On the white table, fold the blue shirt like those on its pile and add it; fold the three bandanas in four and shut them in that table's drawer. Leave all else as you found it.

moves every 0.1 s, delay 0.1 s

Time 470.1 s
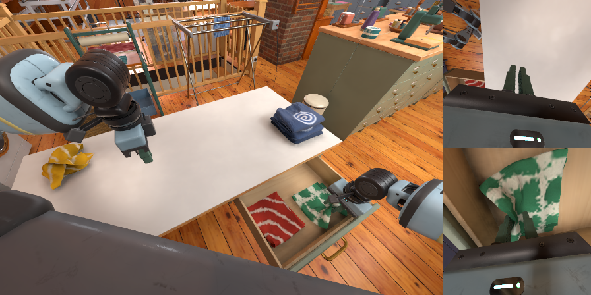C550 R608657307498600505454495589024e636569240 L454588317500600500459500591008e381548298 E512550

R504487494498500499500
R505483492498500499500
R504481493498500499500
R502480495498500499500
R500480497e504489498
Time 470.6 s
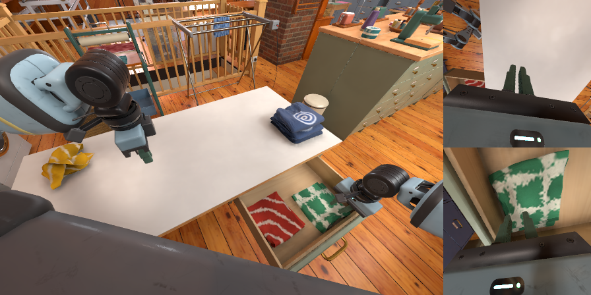C550 R610649304500600501453499588024e638565237 L454588317500600500459500591008e381548298 E512550

R498480499
R497480501
R495479502
R494479502
R494480501
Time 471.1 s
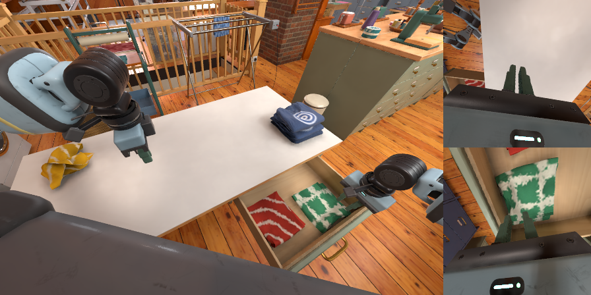C550 R609637304500600501453500588024e640560236 L454587317500600500459500591008e381548297 E512550

R494481502
R493481502
R493481503
R493481504
R492482504
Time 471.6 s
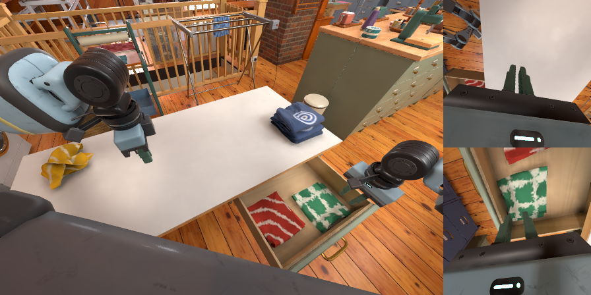C550 R605626305500600501454500589024e640557237 L454587317500600500459500591008e381548297 E512550

R491482504
R491481505e498492508
R491482505
R491483506
R490483506
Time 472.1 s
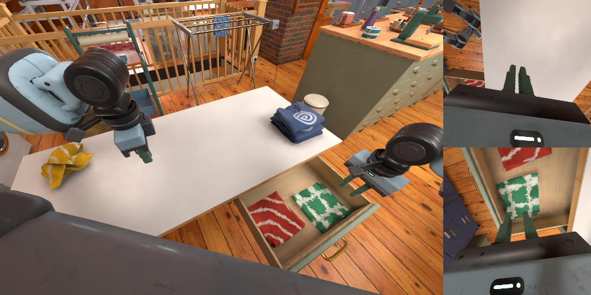C550 R601616308501600501454500589024e639554241 L454587317500600500459500591008e381548297 E512550

R489482507
R489483507
R491487506
R494491504
R497495502
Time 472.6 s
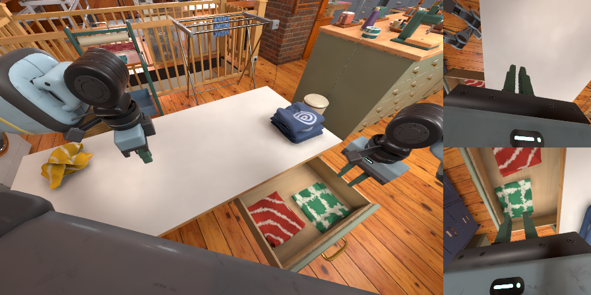C550 R595608311500600500454500589024e637552246 L454587317500600500459500591008e381548297 E512550

hold
hold
hold
B501502506
B503505517
B506509530
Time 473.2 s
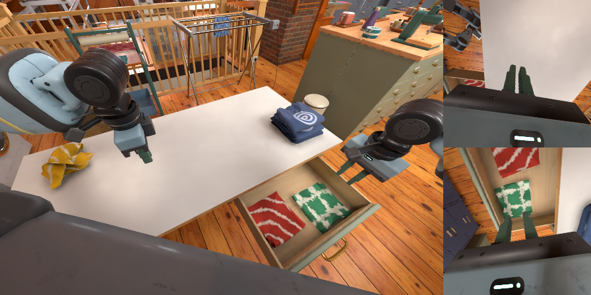C550 R595607312500600501454500589024e636552248 L454587317500600500459500591008e379548297 E512550

B508513541
B510516551
B511519560
R499500500 B512521567
B513523572
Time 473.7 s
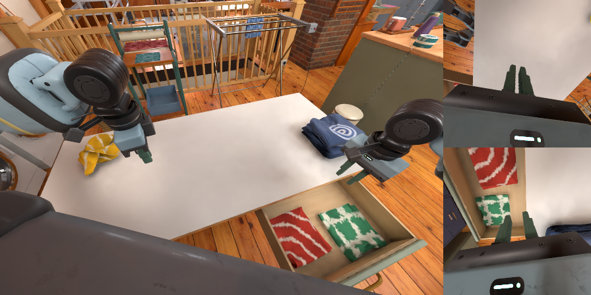C550 R594607312500600501454500589024e634552251 L454587317500600500459500591008e377548295 E512550

B513524575
B513524576
B513524575
B513523573
B512521568
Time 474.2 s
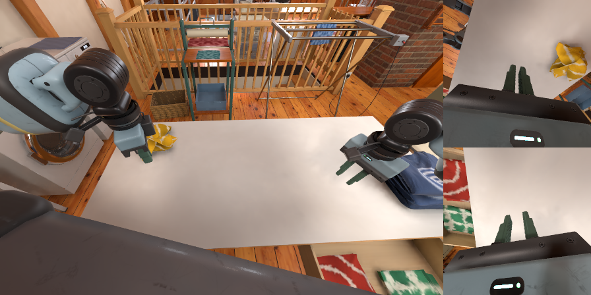C550 R594607312500600500454500589024e637552246 L454587317500600500459500591008e381548297 E512550

B511519561
B509516552
B508513542
B506510531
B504506520
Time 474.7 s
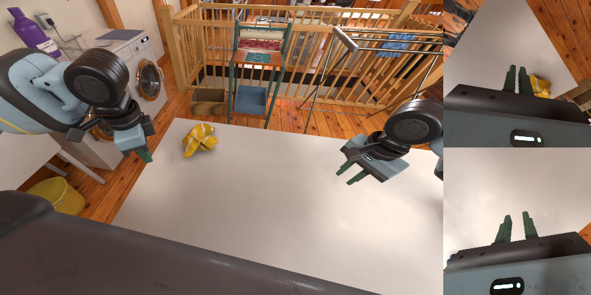C550 R595607311501600500454500589024e636552248 L454587317500600500460500591008e380548297 E512550

hold
hold
hold
hold
hold
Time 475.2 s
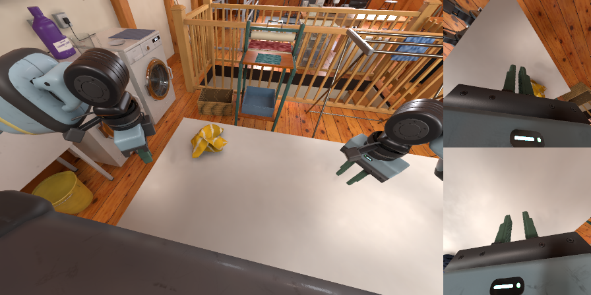C550 R594607312500600501454500589024e636552247 L454587317500600500459500591008e381548298 E512550

L504501505500496500512
L509502509500491500500
L513503515500486500500
L516503519501483500500
L518504520501481500500
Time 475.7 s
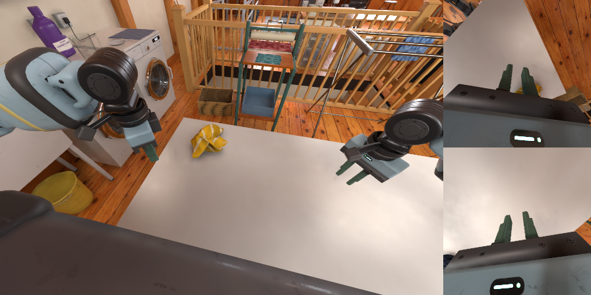C550 R595607312500600501454500589024e637552246 L459588322500600500445500584020e387549302 E512550

L518504519500481500500
L517504519500481500500
L517504518501481500500
L516505517501481500500
L515505516501481500500
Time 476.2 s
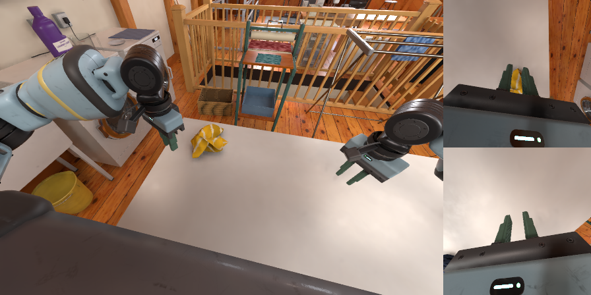C550 R595607312500600501454500589024e637552246 L468591332500600500419500559020e397551309 E512550

L515505516500481500500e516499509
L515505515500481500500
L514504513501481500500
L513504512500481499500
L512505511500481499500
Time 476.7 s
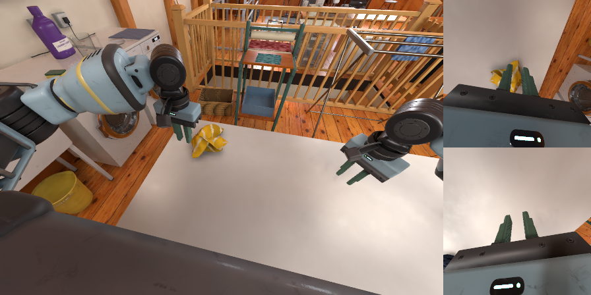C550 R594607311500600501454500589024e637552246 L476593340500600499403500526020e405551313 E512550

L512505511500481500500
L513505511500482500500
L512504510500481500500
L511504509500481500500
L511505509500481499500
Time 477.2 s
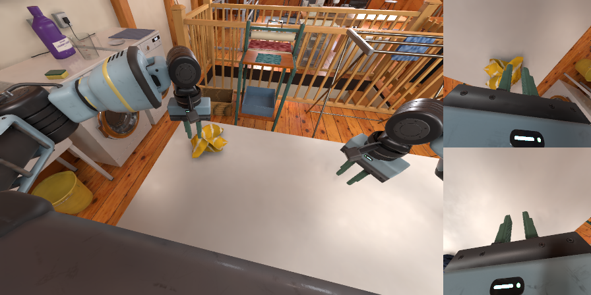C550 R594607311500600501454500589024e637552246 L483595346501600498401500489020e413553316 E512550

L511505509500481499500e511500503
L511505509500481500500e512499503
L511505509500481500500e512501503
L511507508500482500500e512503503
L511506509500482499500
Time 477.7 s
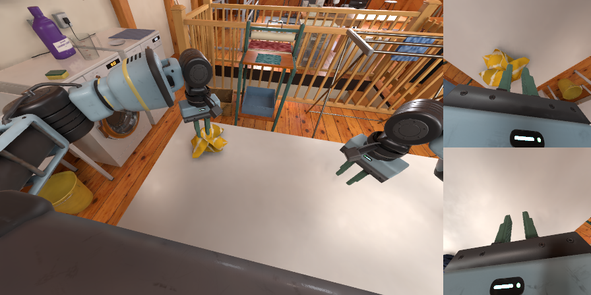C550 R594607311500600500454500589024e637552246 L489599351502600498411501454020e420554318 E512550

L511506509500481499500
L511507509499481500500
L511507510500481500500
L511507510500481500500
L510508510500481499500
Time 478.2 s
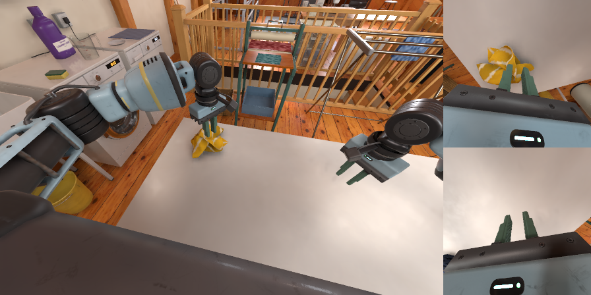C550 R594607311500600501454500589024e637552246 L495602356503600497433500426020e427556319 E512550

L511510511500481499500
L511511512500481500500
L512512512500481499500
L511514512500481498500e512503500
L510517513500482498500
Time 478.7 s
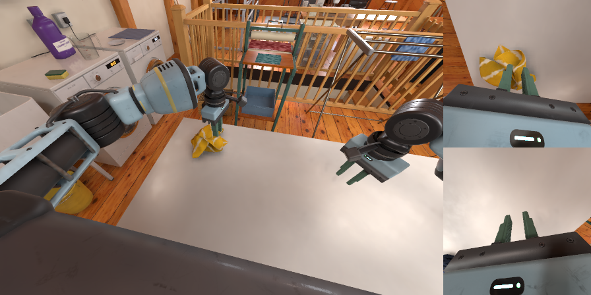C550 R594607311500600501454500589024e637552246 L500608361506600497461500408020e434559319 E512550

L511519514500482498500
L512522514500481498500
L511522513501481498500
L509518511501485499500
L506513508500490499500
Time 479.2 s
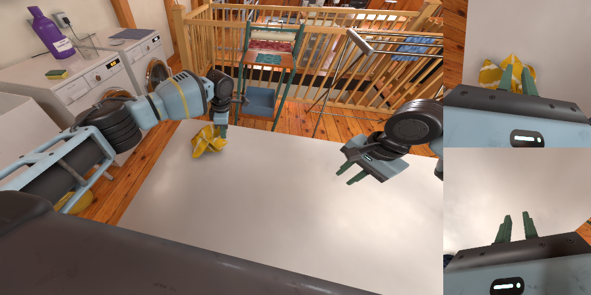C550 R594607312500600501454500589024e637552246 L506619369510600500496500400020e442563318 E512550

L503507505500495499500
hold
hold
hold
hold
hold
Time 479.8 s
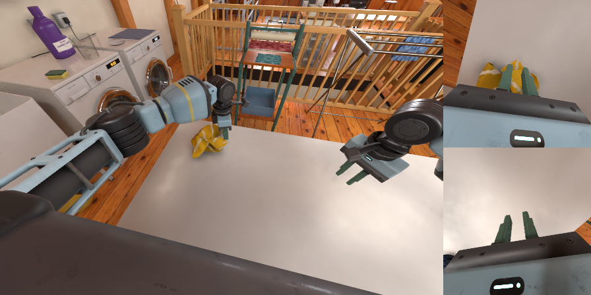C550 R595607312500600501454500589024e637552246 L508622371511599500505500400020e446564318 E512550

L501500499
hold
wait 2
L500507500500498501500
L499515500500496502500
L499518500500495503500
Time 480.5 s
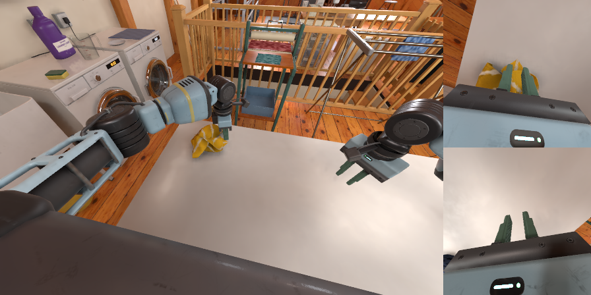C550 R595607312500600501454500589024e637552246 L508624371510600500508500400020e447566318 E512550

L499516500500496502500
L499509500
L499503500500499501500
hold
hold
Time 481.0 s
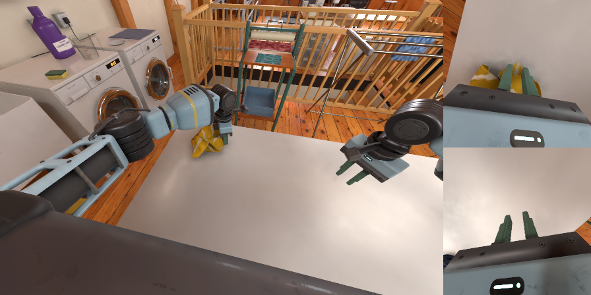C550 R595607312500600501454500589024e637552246 L508630371507600501513500401020e449568317 E512550

hold
L500503500
L501506500
L501507500
L501506500
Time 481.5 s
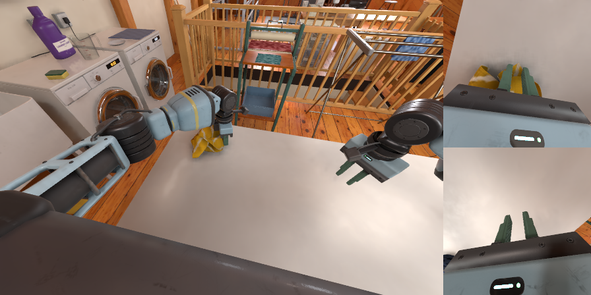C550 R595607312500600501454500589024e637552246 L508632371506600501513500401020e449568317 E512550

L500506500
L500505500
hold
L500504500
L500503500
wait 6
L500503500500500499490
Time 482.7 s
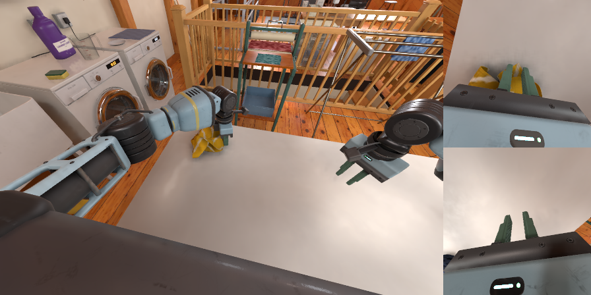C550 R595607312500600501454500589024e637552247 L508632371506600501513500401020e450568317 E512550

L500503500500500499490
L500503500500500500493
L500503500500500500495
hold
hold
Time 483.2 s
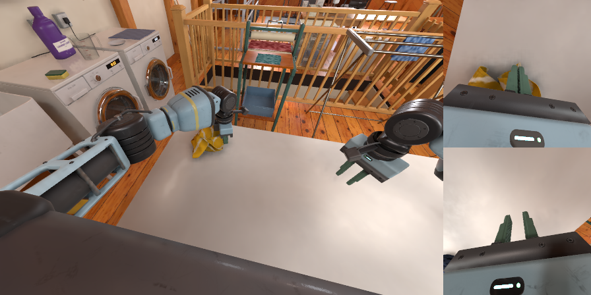C550 R595607312500600501454500589024e637552247 L508632371507600501513500401002e449568317 E512550

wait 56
L502497499500501500500
L505492497500502500500
L508485494500506501500
L509480490499510502500
L509478487499513503500
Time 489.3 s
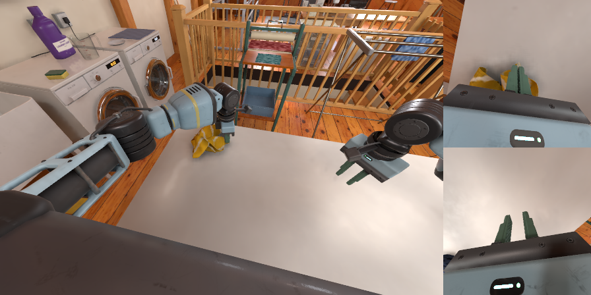C550 R595607312500600501454500589024e637552246 L511626368505600500504500400002e450566317 E512550

L507479486500514503500
L506481486500515502500
L504482487500516502500
L504482487500516501500
L503484488500515501500
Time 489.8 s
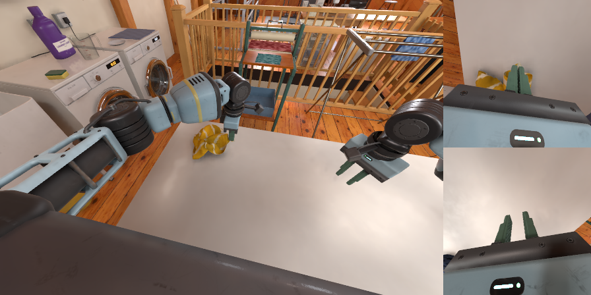C550 R595607312500600501454500589024e637552246 L514615361501600500475500403002e449562318 E512550

L501487490500512502500
L500491493500509501500e498492502
L500495496
L500499499499501500500
L500501500
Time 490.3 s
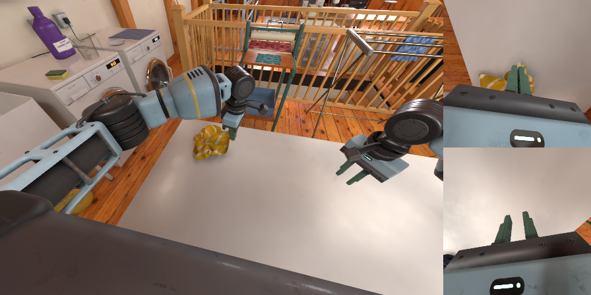C550 R595607312500600501454500589024e637552247 L514611358500600500462500408002e448559319 E512550

hold
hold
hold
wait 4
R499498499499502502516 L497493498500504500500
R497497498498505504500 L495486496500508500500
